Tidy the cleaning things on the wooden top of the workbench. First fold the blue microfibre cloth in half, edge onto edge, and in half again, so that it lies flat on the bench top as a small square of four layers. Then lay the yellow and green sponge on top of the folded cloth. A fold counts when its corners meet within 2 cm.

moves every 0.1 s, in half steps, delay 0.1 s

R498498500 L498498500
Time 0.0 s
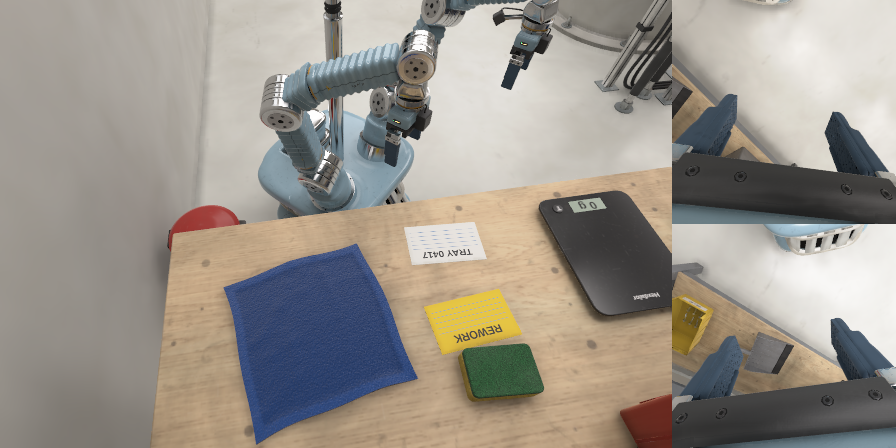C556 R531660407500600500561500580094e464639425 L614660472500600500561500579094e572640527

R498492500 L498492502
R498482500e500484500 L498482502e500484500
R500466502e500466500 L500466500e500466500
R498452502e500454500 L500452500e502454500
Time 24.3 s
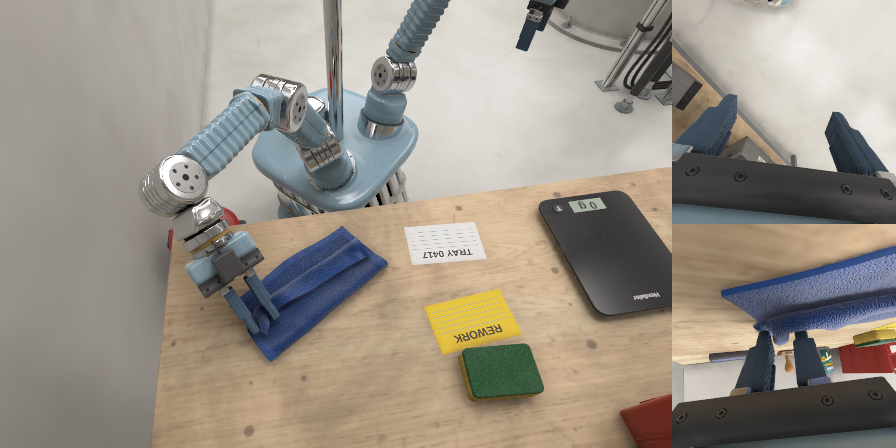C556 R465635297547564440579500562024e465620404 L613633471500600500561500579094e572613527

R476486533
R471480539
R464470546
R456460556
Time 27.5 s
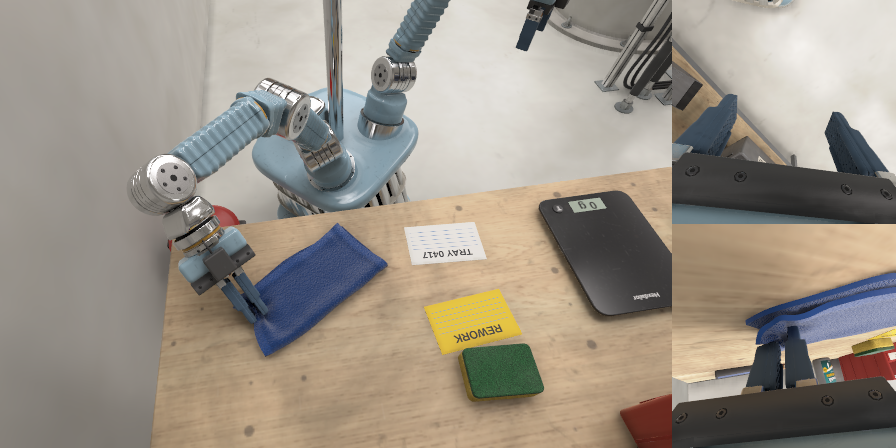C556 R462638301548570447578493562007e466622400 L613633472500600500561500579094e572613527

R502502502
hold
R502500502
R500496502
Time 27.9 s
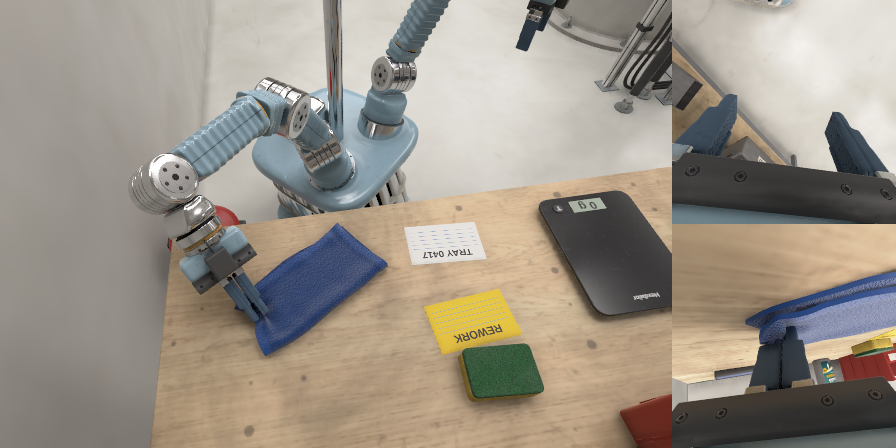C556 R463638301548570447578493562006e466622401 L613633472500600500561500579094e572613527

R500490502
R500480502500500500500
R500474502500500500490
R500480502
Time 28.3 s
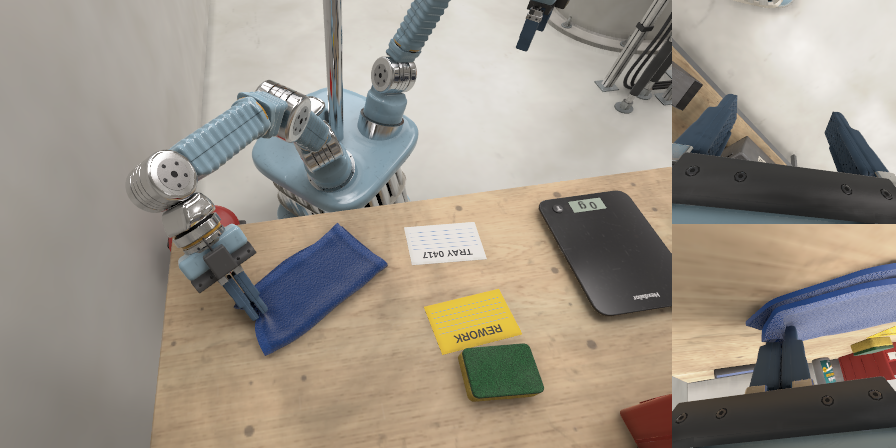C556 R463636301547571448578493562006e466623400 L613633471500600500561500579094e572613527

hold
hold
hold
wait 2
R508472509496500503500
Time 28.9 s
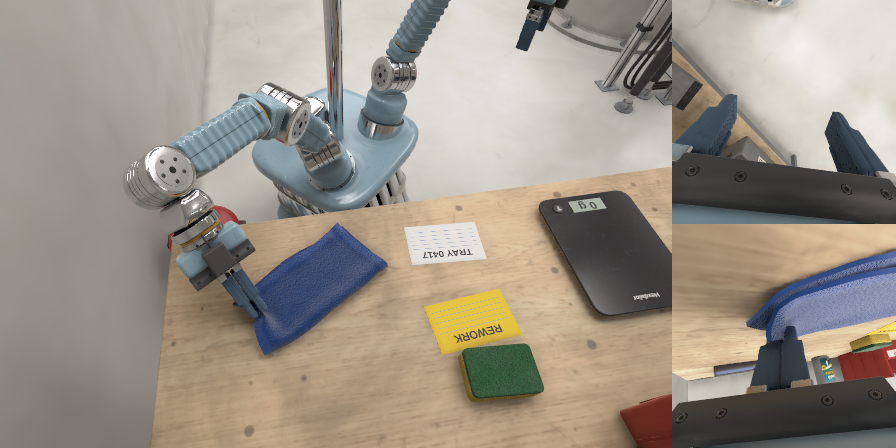C556 R463635301547571448578493562005e466623398 L613633471500600500561500579094e572613527

R518448517493500507500
R535434532487500515500
R550440543484500520500
R555454550482500524500
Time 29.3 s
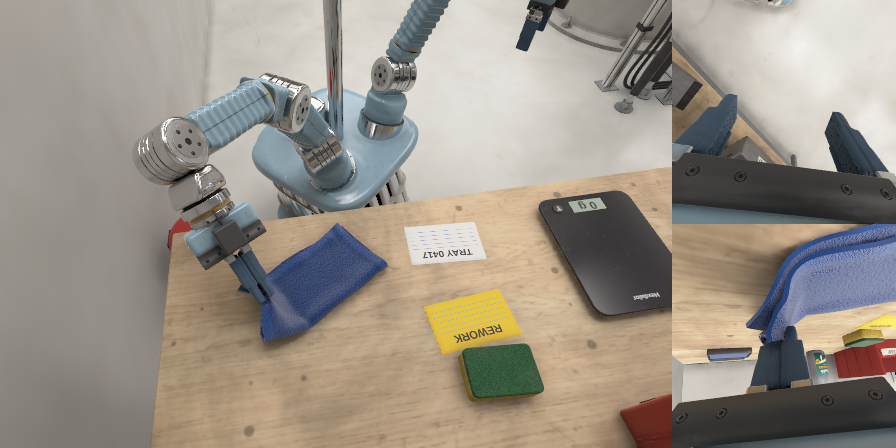C556 R468625304543571443579502562005e467620403 L613633471500600501561500579094e572613527

R555468548481500526500e433478593
R561478549477500529500e435488583
R567484556475500530500
R573498559475498530500
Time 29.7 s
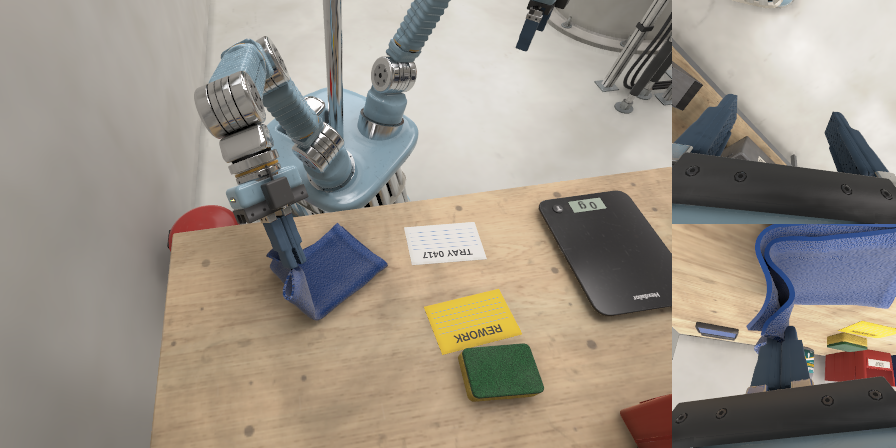C556 R481620316528568432576528559005e452614427 L613633471500600501561500579094e572613527

R571514557476498531500
R556532546481500526500
R539546533487500517500
R520540518494498509500
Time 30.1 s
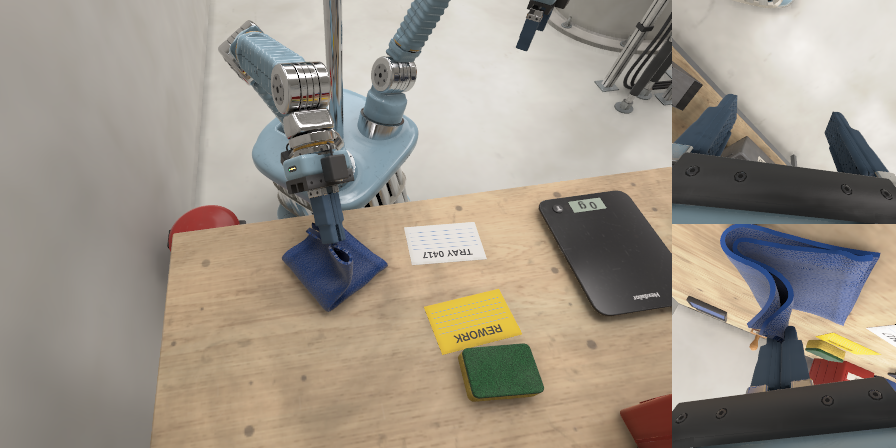C556 R493625324517562423570547554005e448614435 L614633472500600500561500579094e572613527

R508520509497498505500
hold
hold
hold
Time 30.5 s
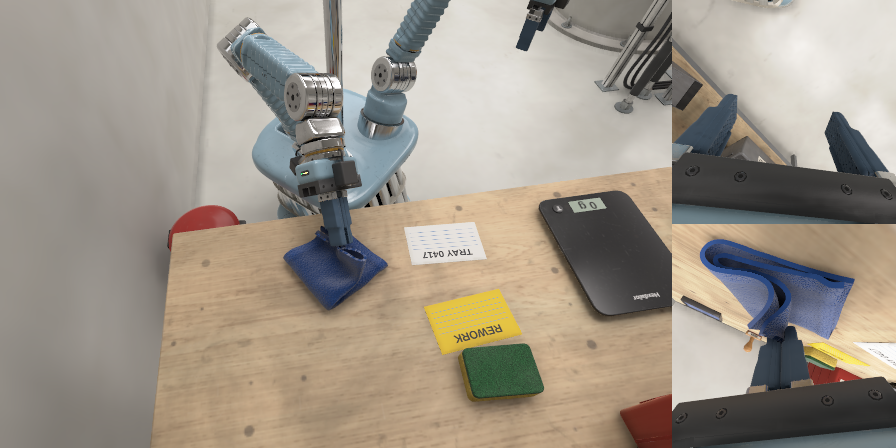C556 R495629326516561422568550554005e447614439 L613633472500600500561500579094e572613527

hold
R498496500
R496496499
hold
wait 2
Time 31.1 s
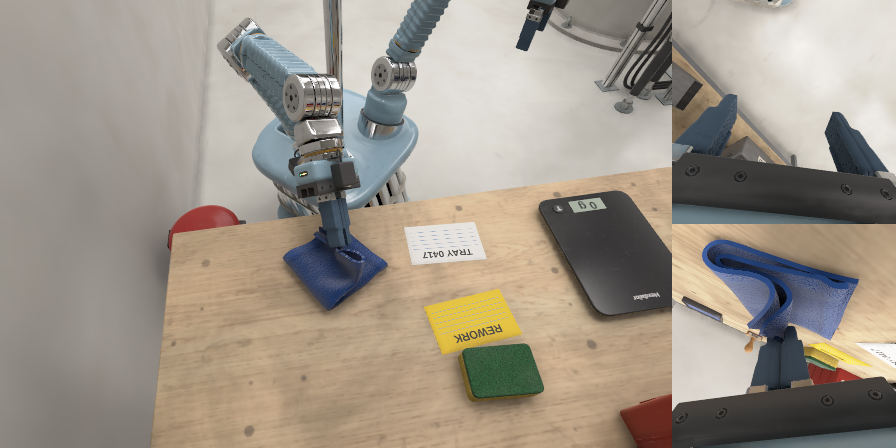C556 R494629325516561422568550554005e447614438 L613633472500600500561500579094e572613527

R511500512
R520504520
R518516517
R510524510500500500511
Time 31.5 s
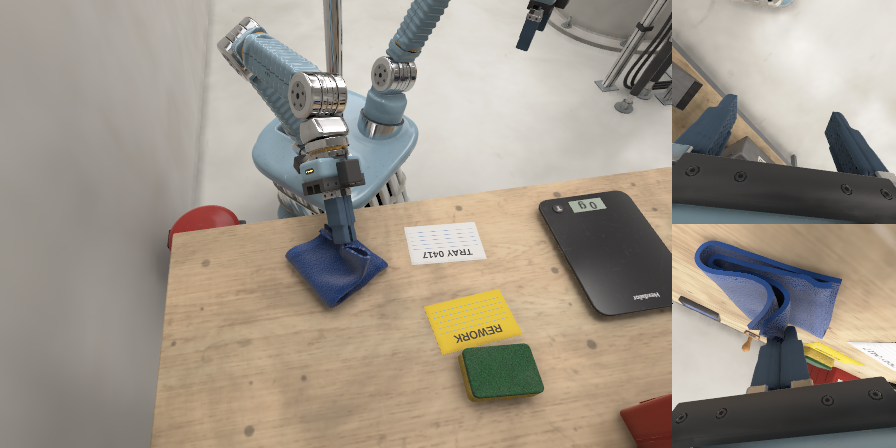C556 R497631328516561422568550553005e447614440 L614633472500600500561500579094e572613527

R503516504
R501500504500500500519
R504492507
R511486514
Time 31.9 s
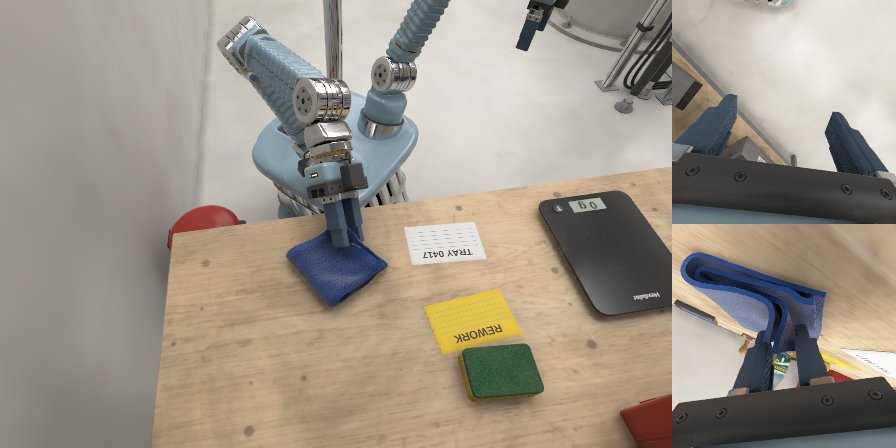C556 R498633328516561422568550553026e447614440 L613633472500600500561500579094e572613527

R521476524
R526466536
R512458551
R490454561
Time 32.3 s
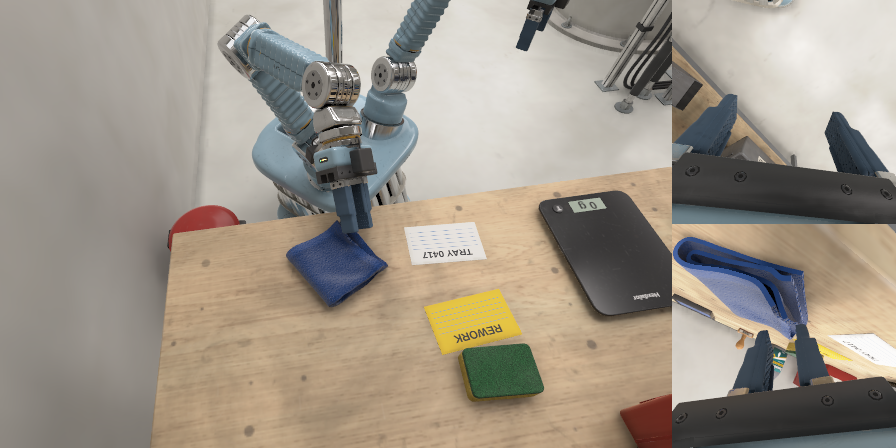C556 R502628334516561422568550554026e447614441 L614633472500600500561500579094e572613527

R464458564
R453468559
R463482538
hold
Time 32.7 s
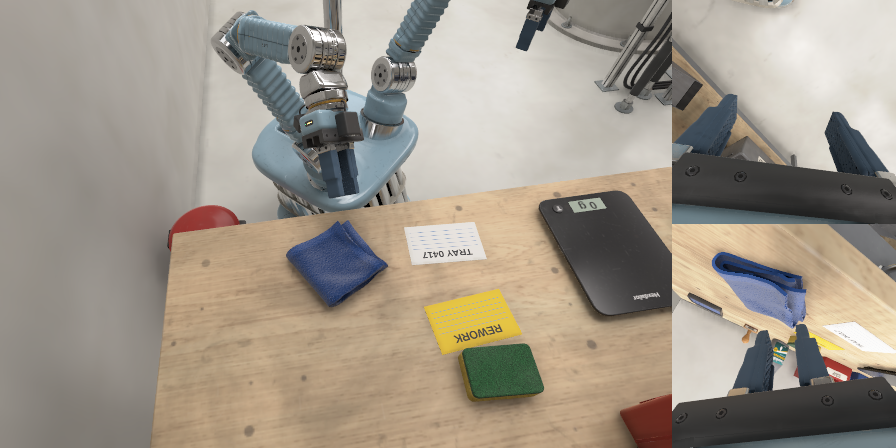C556 R495621346516561422568550553026e441617450 L613633472500600500561500579094e572613527

hold
hold
R498496502 L498496502
hold
hold
R498496502
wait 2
R503490487506510478504
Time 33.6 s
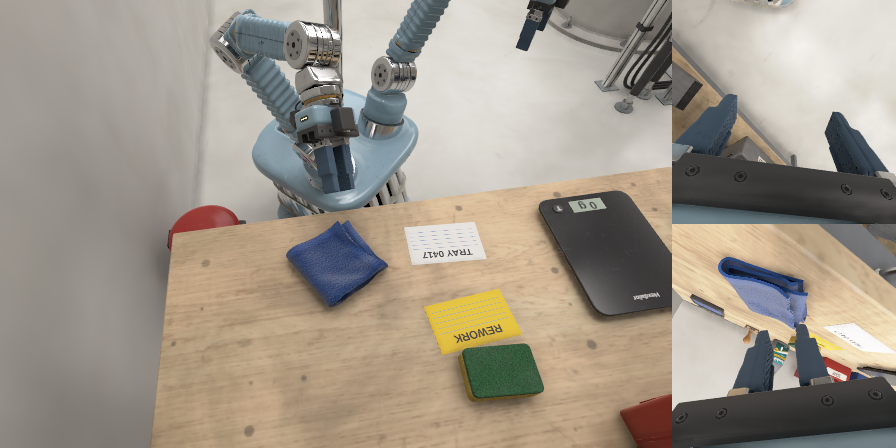C556 R494621346516561422568550554026e441617450 L614633472500600500561500579094e572613527

R510482471513522454512
R515476452521536430500
R517474443526542417508
R520474437533546410500
